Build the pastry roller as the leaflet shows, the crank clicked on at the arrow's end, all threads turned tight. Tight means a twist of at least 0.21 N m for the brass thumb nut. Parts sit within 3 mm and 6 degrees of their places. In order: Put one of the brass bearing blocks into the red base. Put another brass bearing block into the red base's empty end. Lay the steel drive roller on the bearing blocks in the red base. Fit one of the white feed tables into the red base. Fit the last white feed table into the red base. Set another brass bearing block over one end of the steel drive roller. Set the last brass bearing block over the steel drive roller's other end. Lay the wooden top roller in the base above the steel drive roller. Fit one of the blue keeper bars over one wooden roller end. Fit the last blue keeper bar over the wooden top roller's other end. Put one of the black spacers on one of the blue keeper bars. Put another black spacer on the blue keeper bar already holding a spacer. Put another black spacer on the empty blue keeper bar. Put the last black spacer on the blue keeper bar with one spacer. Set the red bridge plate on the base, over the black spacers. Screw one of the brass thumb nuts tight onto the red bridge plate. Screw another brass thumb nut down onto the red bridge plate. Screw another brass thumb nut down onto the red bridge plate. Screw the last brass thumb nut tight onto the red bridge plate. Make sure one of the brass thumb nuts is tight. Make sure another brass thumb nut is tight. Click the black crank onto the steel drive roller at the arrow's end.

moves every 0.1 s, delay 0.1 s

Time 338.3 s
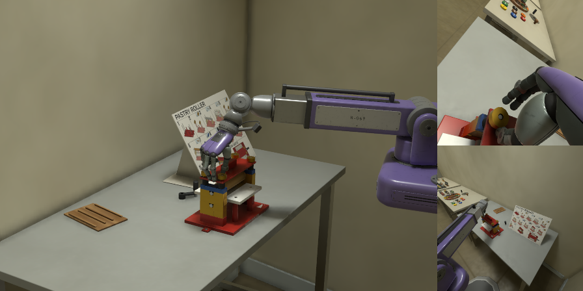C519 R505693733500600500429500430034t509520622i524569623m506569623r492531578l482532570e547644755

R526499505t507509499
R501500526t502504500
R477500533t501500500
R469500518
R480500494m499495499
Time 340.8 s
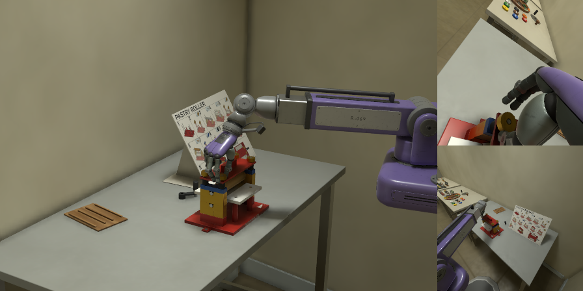C519 R509694731500600500429500430034t510520622i524569623m507569622r492531578l482532570e549644753

R501499526
R479499532t501501500
R480499515
R496500493m499494499
R505499486i499494499m499499500
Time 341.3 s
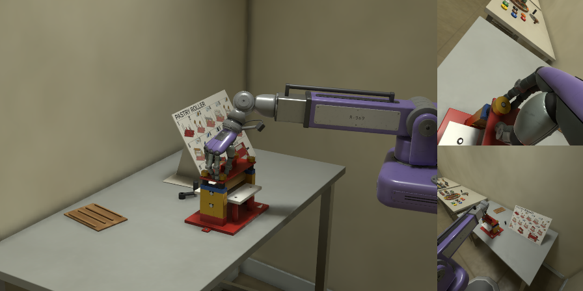C519 R507694738500600500429500430030t516526622i524573623m507570623r492531578l482532570e549645759

R504499493
Ri500499500
R501499501i500501500
hold
R501499501500502500500t499503500i500498500m500497500
R501498501500507500500t499505500i500494500m500496500
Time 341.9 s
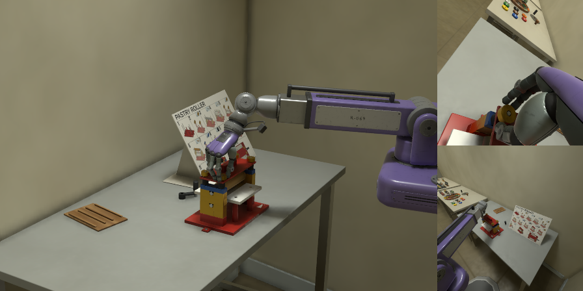C519 R508694735500600500429500430028t516526622i524569623m506569623r492531578l482532570e550645756

R501498501500511500500i500491500m500496500
R501499501500513500500t500500499i500496500m500496500
R501499500500514500500t501502499i499500500m501500500
R501499500500517500500t502517494i499494498m500493497r500500498l501500499
R501499501500526500500t504531487i498486496m499486494r500499496l502500497
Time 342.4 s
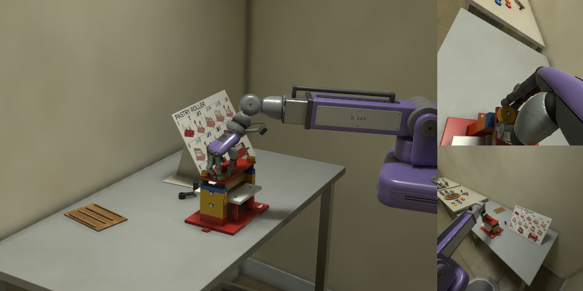C519 R508693734501600500415500447022t515528622i524564623m506566623r492531578l482532570e554644753

R501499501500539500500t504531486i498485495m499484493l502499496
R500499501501548500500t505527488i498487496m499485493r500499496l502499496
R500499501501552501500t507528488i497486496m500484493r500499496l501499496
R499499501501553501500t509526489i497488497m500485494r500499496l501499496
R499499502500554501500t511530486i496486495m500483492r500499496l501499496
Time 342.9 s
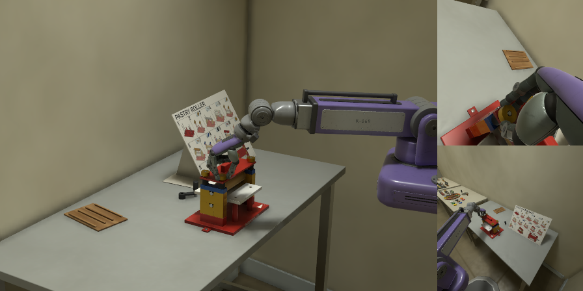C519 R508694734500600500402501518016t509532621i525561622m506565623r492530573l483530564e561645739

R500499503500554500500t513533484i496485495m499480491r500499496l501500496
R500499503501554500500t516537480i496483494m498478489r500499496
R500498502501547500500t518536480i496482493r500499496l501500498
R500498501501535500500t520536480i496481493m500482491r500499496l500500498
R500498501500521499500t523535480i495480492m504488494r500500496
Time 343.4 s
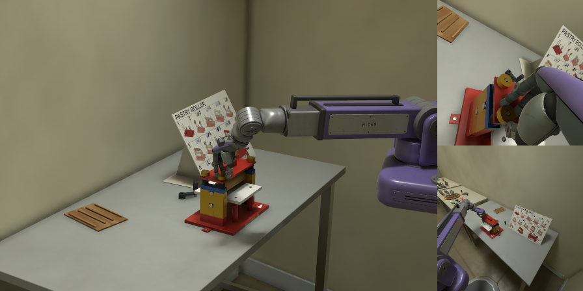C519 R508694735499600500451500587010t503534619i526561622m501559620r492528568l484530559e551645720

hold
Rt525534480i493480492r500500497l500501499
Rt525532481r500500497
Rt526531483i492481493m500487494
Rt518524490i493485495m500490496
Rt508508498i497495499m500497499r500500501
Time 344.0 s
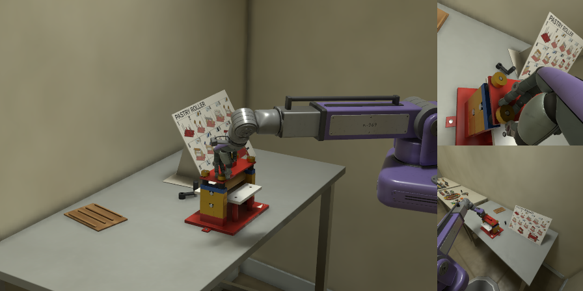C519 R508694735500600501461499592011t504535619i528561622m505561621r492528564l483531556e546645717

Rt500500499i501500500m501500500
Rt501500500m501500500
Rt501500500i501500500m500501500
Rt502500500
Rt502498500i500503500m500502500
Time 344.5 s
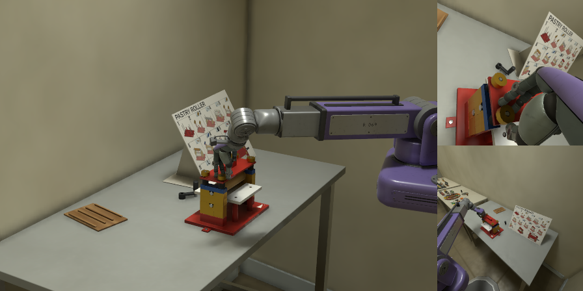C519 R508693735500600501462500593015t501533619i529562623m505563622r492528565l483531557e546644717

Rt507492501i499508500m500508500r500500503l500500502
Rt512488502i499510500m501512500r500500505l500500508
Rt513489502i498508501r499502508l500500506
Rt507496501i496504500m501504500r499502507l499501509
Rt503501501i496501500m501499501r499501504
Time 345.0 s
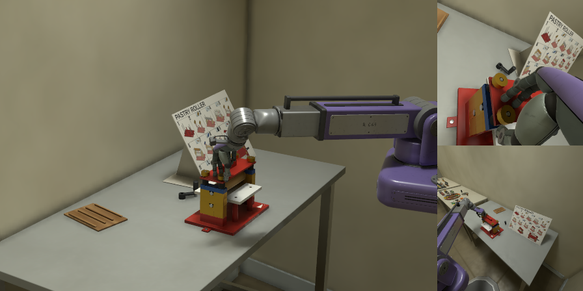C519 R508693735500600500462500593038t514521621i527572623m505575622r492529572l483531563e546644717

R501499501500499500500i497499500m501497501r500501503
R501499500500492500500r500501503l500501502
R500500500500484500500l500501502
R501500501500472500500l500501503
R501499501499462500500
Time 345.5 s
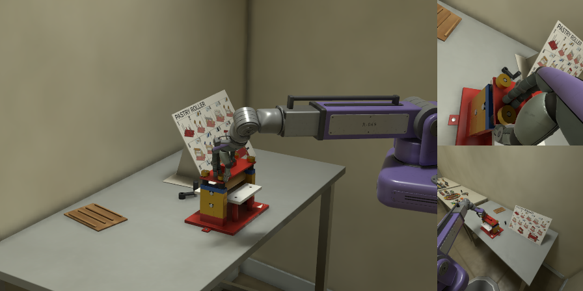C519 R507694734501600500448500585034t515523622i524572623m507572623r491531577l482532568e548644719

R502498501499456501500
R502499500499455501500
R502499500500455501500
R502499501500457501500
R501499502499465501500
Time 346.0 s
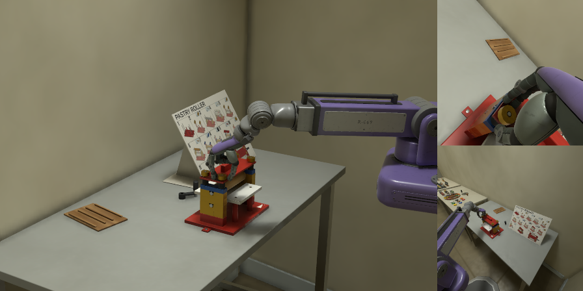C519 R508693734501600501403500525034t515523622i524572623m507572623r491531578l482532570e560644733

R501499502499475501500
R501499501499487500500
hold
hold
Rt500502500i500496500m500498500
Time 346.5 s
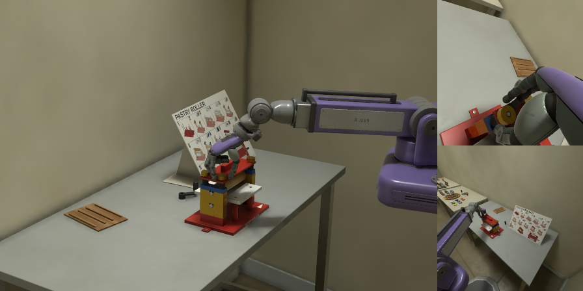C519 R508693734500600500400500495034t515523622i524572623m507572623r491531578l482532570e560644742

Rt500506500i500493500m500495500
Rt500509500i500492500m500491500
Rt500510500i500492499m500490500
Rt500502500i500494499m500495500
Rt501508497i499495499m500497498l501500500
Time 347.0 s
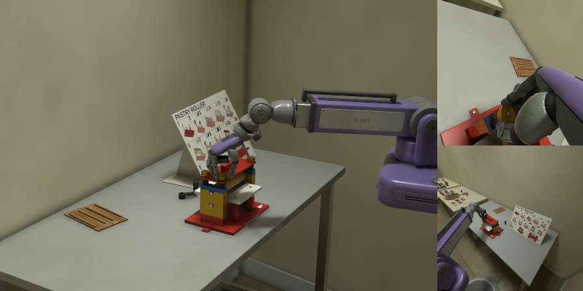C519 R508693734500600500400500495020t515529623i524563623m507565624r491531578l482532570e560644742

Rt503524490i498489497m499489494r500499497l501499498
Rt505537481i497482494m499482491r500499496l502499496
Rt505539478i497479493m499480490r500499496
R501499501500505500500m499480490r500499496l502500496
R500499501500511500500t505538479r500499496l501499496
R500499500500516500500m496479490r500499496l501499496
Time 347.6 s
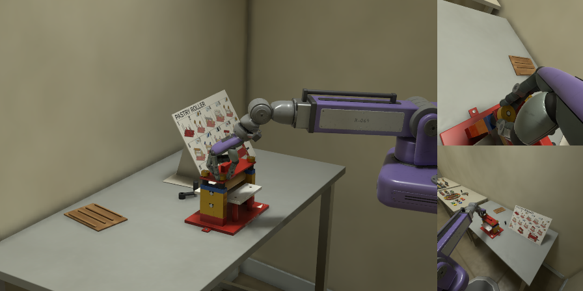C519 R508694735500600500400500500017t516531622i526561623m510565622r492530574l483531565e561645741

R500499500500521500500r500499496l501499496
R500499501500532500500t506534483i495485495m496482492r500499496l501500496
R500499502500544500500t508530486i496488496m497484493r500499496
R500499502501551500500t511526489i496491497m497485494r500499496l500500498
R500499503501554500500t515523491i497493498m497486495r500500496l500500498
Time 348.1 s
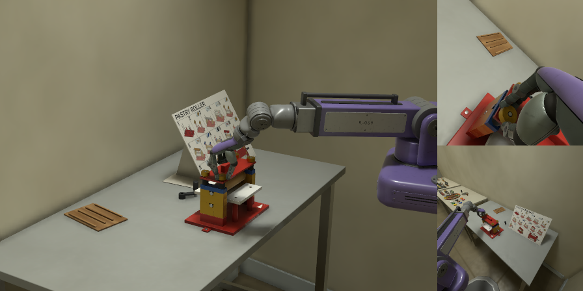C519 R508694734500600499414501552015t506532621i525558622m507566623r492528568l484530559e559644730

R501499504501555500500t518525490i497492498m499482493
R502498505500555499500t521532484i496488496m499478490r500500497l500501499
R502499505500555499500t520531484i496489496m499480491r500500497
R505498505500553498500t502525489i497491497m499480493
R508498502500540499500t493506498i499495498m499485495r500501498
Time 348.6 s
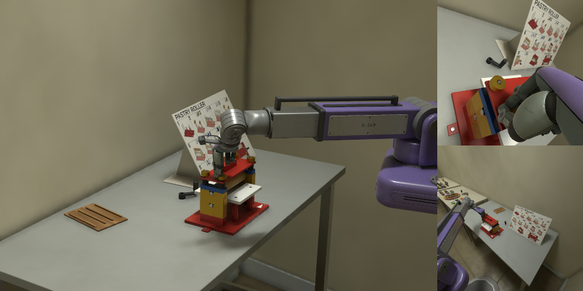C519 R506694735499600500492500600000t526549615i523554621m506563622r492528565l483531556e540644715

R506499498500527499500t492507498i499491497m499486495
R505500497500514498500t492505499i499491497m499488495
Rt491500501i499495498m499491496
Rt490496502i499497499m500493497
Rt489494503i499498499m499494498
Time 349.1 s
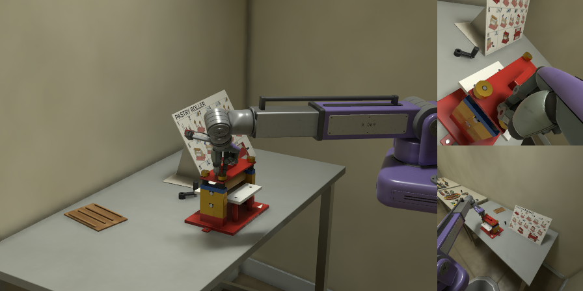C519 R506693736499600501526499597000t527549616i523555621m506562623r492529564l483531556e528644714

Rt489491504i500499500m500495498l501500501
Rt491490505i500501501m500496499r499500500l500500502
Rt490483505i500507501m500502499r499501505
Rt489476506i501514502m500508500r499501506l500499509
Rt489474506i500515501m500510499r500502512l500501512
Rt487470507i500511500m500508500r500502509
Rt486467507r500502506
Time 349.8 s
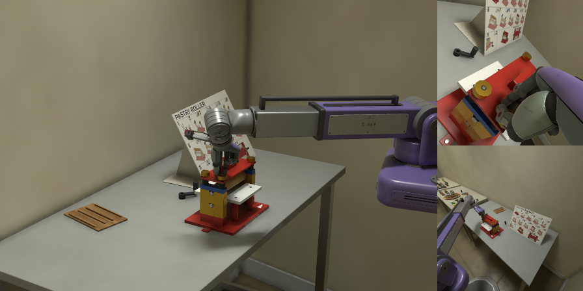C519 R507693736500600501526499597009t528545616i524568624m507569623r492530572l483531563e528644714

Rt484465506
Rt481463505l500501502
Rt483476500
Rt498504500
Rt505514500l500500501
